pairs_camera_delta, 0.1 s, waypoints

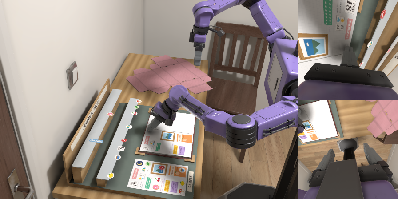R 221 -190 1450, -2 84 55, 18 -54 82, 94. L 7 121 1387, -55 64 53, -81 -55 -18, 0. Base. Camera 919, 2 -84 -55

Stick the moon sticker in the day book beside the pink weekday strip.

R: position x=+0 y=+0 z=+1 | L: position x=+1 y=+5 z=+2 rotation rx=-2.2 ry=+5.7 rz=-9.7 grip=+7
